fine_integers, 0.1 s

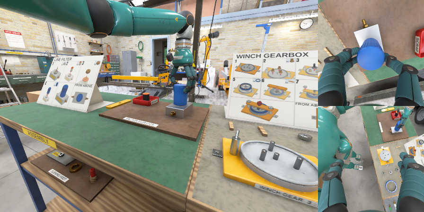R 366 -108 467, -10 62 -78, 99 17 1, 126, tips 0 -75 146, 12 74 147, -12 74 147. L 594 371 123, 0 -1 -100, 9 100 -1, 49, tips 0 34 145, 12 -32 146, -12 -32 146. Base. Head 46 17. Camera 172 67 205, 66 69 -30, 72 -70 0
36639,-10846,46652,-16564,-19617,-5877,12610,0,-7490,14558,1152,7362,14674,-1151,7362,14674,59375,37097,12344,1459,31367,-89,4887,0,3380,14481,1152,-3199,14617,-1152,-3234,14591,0,0,0,8012,3035

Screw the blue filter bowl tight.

36630,-10877,46676,-16564,-19615,-5878,12610,0,-7487,14559,1151,7360,14675,-1151,7360,14675,59304,37028,12343,9608,29874,-33,3388,0,-75,13200,1151,-458,13836,-1151,-598,13811,-6,-20,1,7987,3026
